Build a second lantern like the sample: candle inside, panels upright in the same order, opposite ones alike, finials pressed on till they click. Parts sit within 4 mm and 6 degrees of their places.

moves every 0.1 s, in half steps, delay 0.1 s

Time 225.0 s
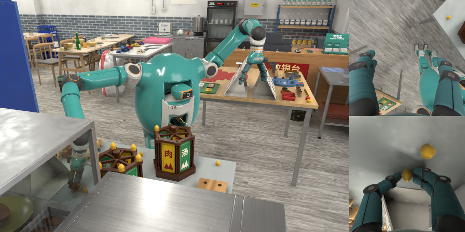C523 R394683497479598501496500400021t500481645i512519646m488519647e383589557 L601594597499600499408499461126t500575645i512426647m488426647e605536671

Rt500505500m500495500
Rt500505500i500495500m500495500
Rt500501500i500495500m500499500
Ri500495500
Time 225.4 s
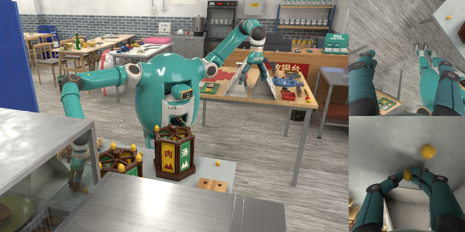C523 R394682497479598501496500400014t500484646i512515647m488516647e383589557 L601594597499600499408499461126t500575645i512426647m488426647e605536671

Rt500513494i500492497m500490496
Rt500526486i500484492m500480491
Rt500530483i500480489m500477489
Rt500523488i500483492m500481492
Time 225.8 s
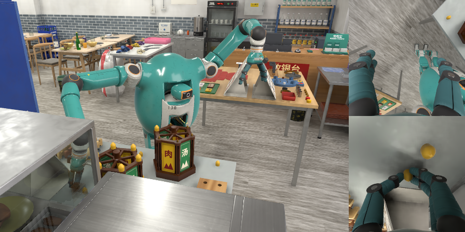C523 R394683497479598502495501400009t500487644i512513646m488514646e383589557 L601594597500600499408499461126t500575645i512426647m488426647e605536671

R503490501t500522489
R504480499
R506476498
R504476499
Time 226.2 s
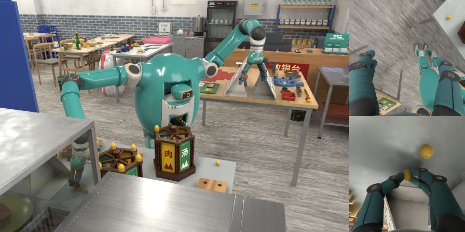C523 R395679497479598501496500400010t500487644i512513646m488514646e382587558 L601594597500600499408499461126t500575645i512426647m488426647e605536671

R504476499
R504480499
R503488501
hold
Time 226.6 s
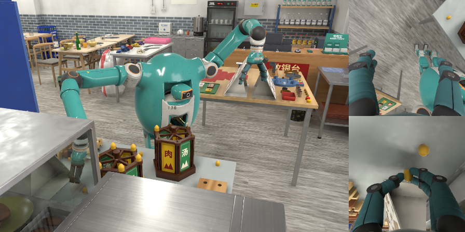C523 R395675497479598501496500400010t500487644i512513646m488514646e382586558 L601594597499600499408499461126t500575645i512426647m488426647e605536671

hold
hold
R509490510
R520476523
R533458538499500498500
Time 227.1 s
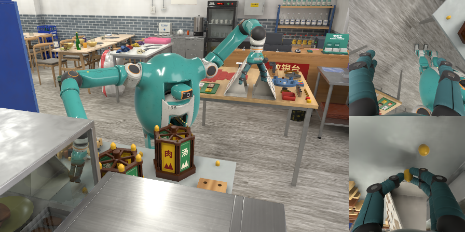C523 R397674499479598501496501400010t500487644i512513646m488514646e381584560 L601594597500600500408499461126t500575645i512426647m488426647e605536671

R544448550
R554440555t500523488i500482492m500480491
R562436557t500526485i500479490m500477489
R570434549t500529483i500477488m500475487
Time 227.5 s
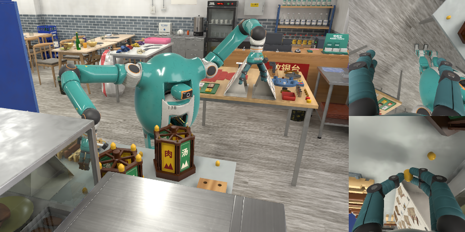C523 R407662509479598500496500400010t500487644i512513646m488514646e378577566 L601594597499600499408499461126t500575645i512426647m488426647e605536671

R577436542500500500500t500530482i500476488m500474487
R582438532499500498500
R587440526e523492473
R590442519
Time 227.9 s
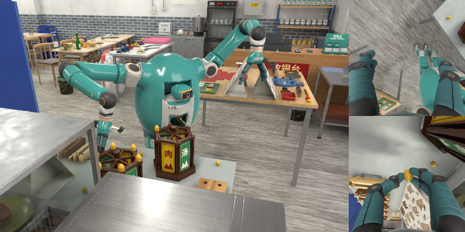C523 R424648518480598499496498400009t500487644i512513646m488514646e380574563 L601594597500600500408499461126t500575645i512426647m488426647e605536671

R593444512t500528484i500478489m500476488
R594448511i500477488m500475488
R598450509501500497500i500478489
R598454506t500523489i500482492m500480492
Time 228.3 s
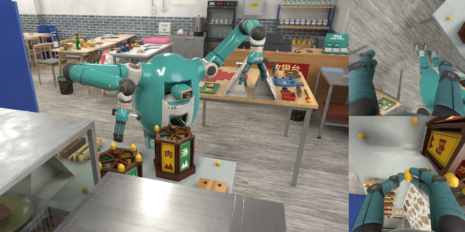C523 R445636520480598499496499400009t500487644i512513646m488514646e391575552 L601594597500600500408499461126t500575645i512426647m488426647e605536671

R600460502499500498500t500521489i500483492m500481492
R604468500e585496447
R603474495
R598482494
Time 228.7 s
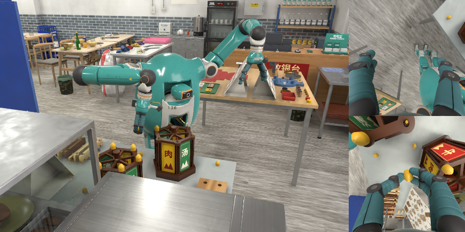C523 R467627521481598499496498400010t500487644i512513646m488514646e409575540 L601594597500600500408499461126t500575645i512426647m488426647e606537671

R586490495499500498500e577492475
R558504497e552484487
R532514498e527490494
R512516499
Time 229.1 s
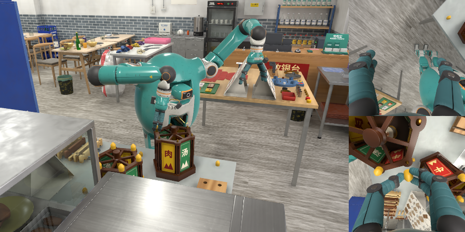C523 R483626519482598499496498400010t500487644i512513646m488514646e421573536 L602594597500600499408499461126t500575645i512426647m488426647e606537671

hold
R499500498499500498500
hold
hold
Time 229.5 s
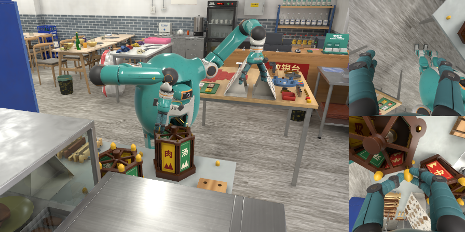C523 R484628519482598498496497400010t500487644i512513646m488514646e421573536 L601594597499600499408499461126t500575645i512426647m488426647e606537671

R498504501
R497508502
R497512502
R498512501
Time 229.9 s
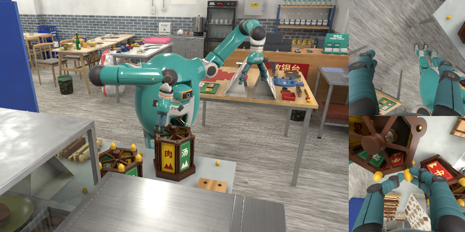C523 R483629519482598498496497400010t500487644i512513646m488514646e420574536 L601594597499600499408499461126t500575645i512426647m488426647e606537671

R500512500
R500510500
R500510500
R500512500
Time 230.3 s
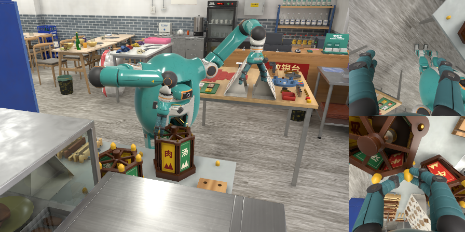C523 R483631519482598498496497400010t500487645i512513646m488514646e420575536 L601594597499600499408499461126t500575645i512426647m488426647e606537671

R500512500
R500512500
R500510500
R500510500
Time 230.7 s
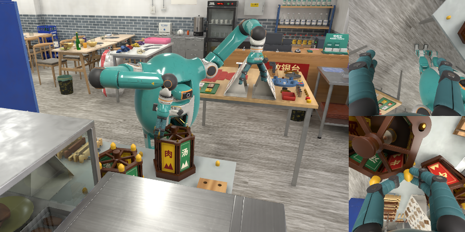C523 R483634519482598498496498400010t500487644i512513646m488514646e420576536 L601594597500600499408499461126t500575645i512426647m488426647e606537671

R500512500
R500512500
R500500500t500524488i500480491m500478490
hold
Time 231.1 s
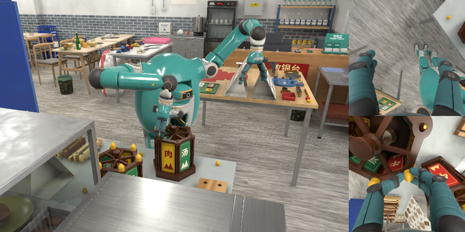C523 R483635519482598498496497400009t500487644i512513646m488514646e420577536 L601594597499600499408499461126t500575645i512426647m488426647e606537671

R499500498
hold
hold
hold
R500506500t500521490i500483492m500481492
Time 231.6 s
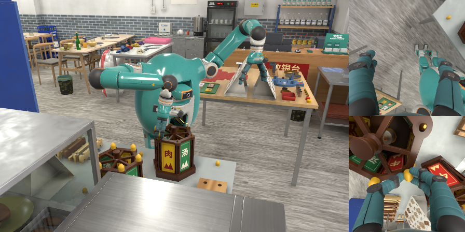C523 R483634519482598498496497400009t500487645i512513646m488514646e420577536 L601594597500600499408499461126t500575645i512426647m488426647e606537671

R500512500
R498516501t500523489i500482492m500480491
R497520499t500526486i500479490m500477489
R497522499t500529484i500477489m500475488
Rt500531481
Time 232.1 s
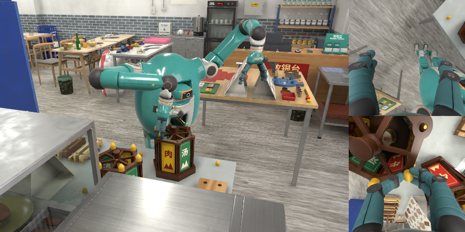C523 R483635519483598498496497400009t500487644i512513645m488514646e420577536 L602594597499600499408499461126t500575645i512426647m488426647e606537671

R498520501i500477489m500475488
hold
R497512499
R497504499
R497500499
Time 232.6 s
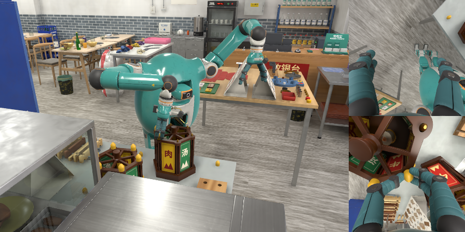C523 R483635519483598498496497400009t500487644i512513645m488514646e420577535 L602594597499600500408499461126t500575645i512426647m488426647e606537671

R498496501
R498494501
hold
Rt500528483i500478489m500476488
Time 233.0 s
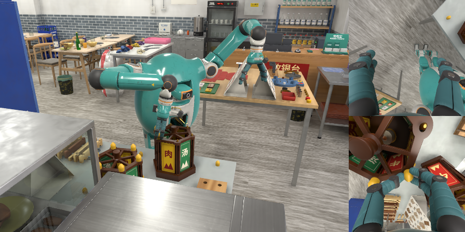C523 R483634519482598498496497400009t500487644i512513646m488514646e420577536 L601594597500600499408499461126t500575645i512426647m488426647e606537671

Rt500529483i500477489
Rt500530481i500476488m500474487
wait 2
R500504500
R500508500
R500508500t500528484i500478490m500476489
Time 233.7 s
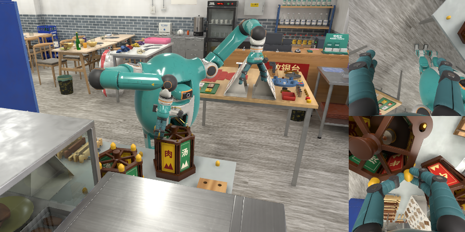C523 R483635519482598498496497400009t500487644i512513646m488514646e420577536 L601594597500600499408499461126t500575645i512426647m488426647e606537671

Rt500523488i500482492m500480491
Rt500525487i500481492m500479491
Rt500528484i500479490m500476489
Rt500531481i500476488m500474487
hold
R500500500
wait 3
Rt500526485i500479490m500478490
Rt500512495i500491497m500490497
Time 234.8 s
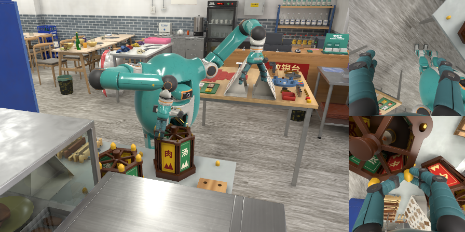C523 R483635519482598498496497400010t500487645i512513646m488515646e420577535 L601594597500600499408499461126t500575645i512426647m488426647e606537671

Rt500499500i500501500m500501500
Rt500498500i500502500m500502500
Rt500497500i500503500m500503500
Rt500497500i500504500m500503500
Rt500491500i500509500m500508500
hold
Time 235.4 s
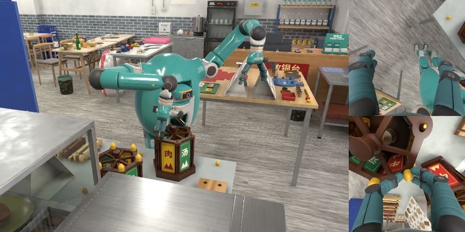C523 R483635519482598498496497400018t500483645i512517646m488518647e420577535 L601594597499600499408499461126t500575645i512426647m488426647e606537671

Rm500505500
Rt500497501
Ri500501501
R500488500
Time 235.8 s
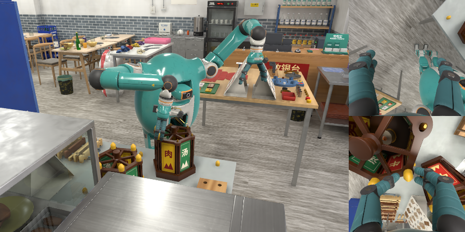C523 R483635519482598498496497400032t500475645i512524646m488524647e420577535 L601594597500600499408499461126t500575645i512426647m488426647e606537671

R500474500
R500460500
R497452499500498500500
R476448492500494500500
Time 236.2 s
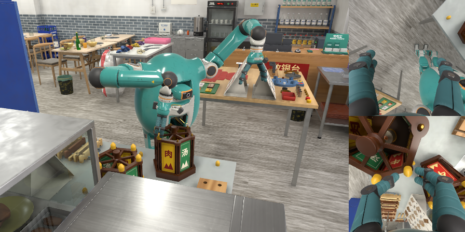C523 R483628519482598498496497400032t500475646i512524647m488524647e420574536 L601594597500600499408499461126t500575645i512426647m488426647e606537671

R450452483502488499500
R426466476502482496500
R409482472504478495500
R401494471504478495500
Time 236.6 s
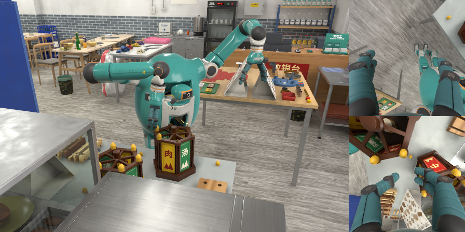C523 R471620515485599497506498400032t500475646i512524647m488524647e407571542 L602594597499600499408499461126t500575645i512426647m488426647e606537671

R399500469502482496500
R399506469501486497500e430496547
R399508469501488497500e440490548
R401510471502488499500
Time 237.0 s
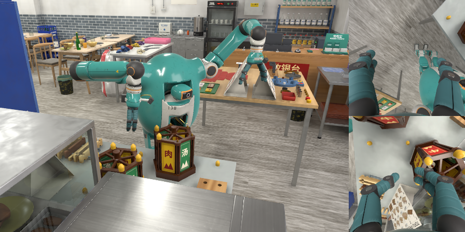C523 R449620509488599497519499402032t500475646i512524647m488524647e392571552 L601594597499600499408499461126t500575645i512426647m488426647e606537671

R401510471501488497500
R402514470501488497500
R402518470501486497500
R405528467502484496500
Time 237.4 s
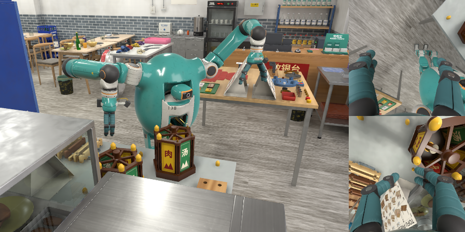C523 R427623503491600497528500404032t500475646i512524647m488524647e383571562 L601594597499600499408499461126t500575645i512426647m488426647e606537671

R410538467502482496500
R422554466502478496500
R438568465502476496500
R460584466502478496500
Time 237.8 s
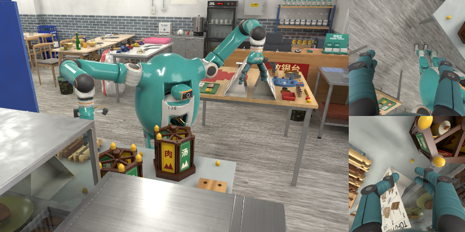C523 R408632496494600498542501409032t500475646i512524647m488524647e380573564 L601594597499600499408499461126t500575645i512426647m488426647e606537671

R483596471501480497500
R496602476501482497500
R501602480501484497500
R502594484501486497500e516530477
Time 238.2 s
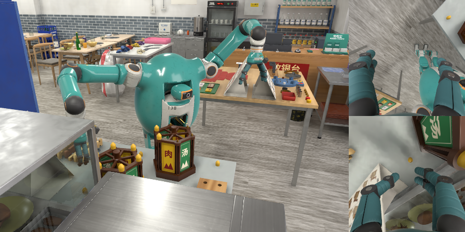C523 R405654490497600499555501417032t500475646i512524647m488524647e382581558 L601594597499600499408499461126t500575645i512426647m488426647e606537671

R502582489501486497500
R503562493501490497500
R499544498499494498500
R500522500499496498500
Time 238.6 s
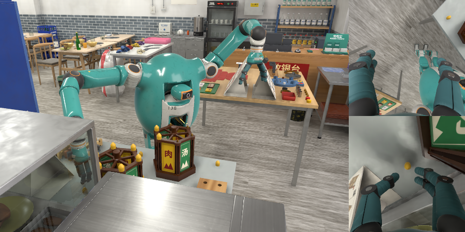C523 R405670487499600500562501422032t500475646i512524647m488524647e385586555 L601594597500600499408499461126t500575645i512426647m488426647e606537671

R501508502
hold
R500500500
hold
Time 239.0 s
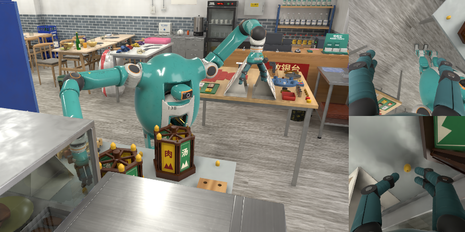C523 R405672488500600500563500423032t500475646i512524647m488524647e385587555 L601594597499600499408499461126t500575645i512426647m488426647e606537671

R500510500
R500522500
R500534500
R499538498
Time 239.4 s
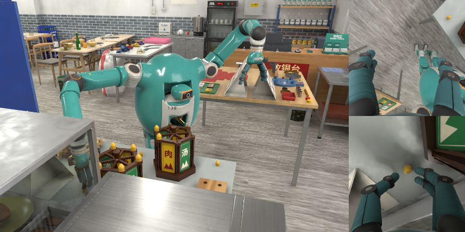C523 R405676488500600500563500423032t500475646i512524647m488524647e386589554 L601594597499600499408499461126t500575645i512426647m488426647e606537671

R500534500
R500528500
R500516500
R500506500
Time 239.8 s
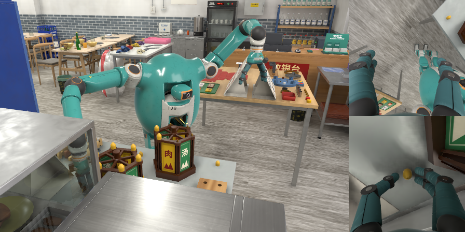C523 R405682487500600500563500423032t500475646i512524647m488524647e387592553 L601594597500600499408499461126t500575645i512426647m488426647e606537671

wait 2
Rt500506500i500494500m500495500
hold
Rt500506500i500494500m500495500
Rt500506500i500494500m500495500
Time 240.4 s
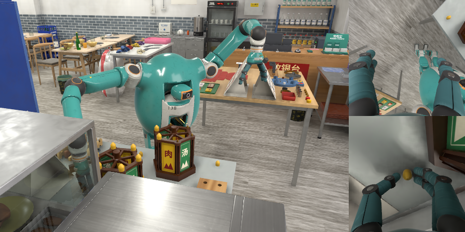C523 R405682487500600500563500423023t500480646i512520647m488520647e387592553 L601594597499600499408499461126t500575645i512426647m488426647e606537671

Rt500506500i500494500m500495500
Rt500506500i500494500m500495500
Rt500503500i500494500m500495500
Rt500505498i500496498m500497499
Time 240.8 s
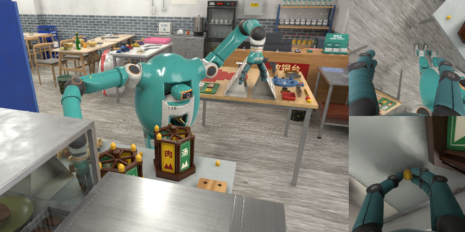C523 R405682487500600500563500423014t500485646i512515648m488516647e387592553 L601594597499600499408499461126t500575645i512426647m488426647e606537671

Rt500518492i500486494m500488495
Rt500529484i500478489m500479490
R500498500t500533479i500474486m500475487
R500488500t500531480i500474486
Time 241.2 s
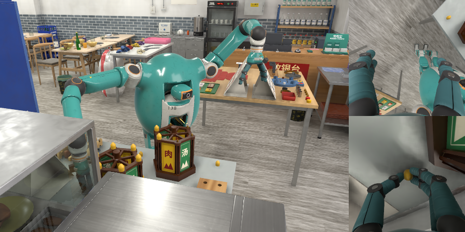C523 R405682487500600500563500423009t500487645i512514647m488514646e387592553 L601594597499600500408499461126t500575645i512426647m488426647e606537671

R500478500i500473486m500475487
R500476500
R500476500
R500476500
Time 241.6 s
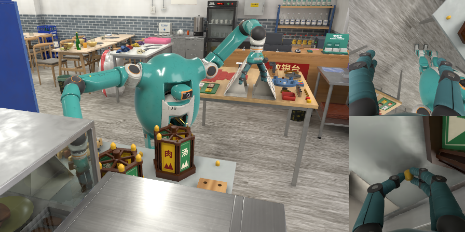C523 R405678488500600500563500423008t500488644i512513646m488514646e386590554 L601594597499600499408499461126t500575645i512426647m488426647e606537671

R500482500
R500492500
hold
hold
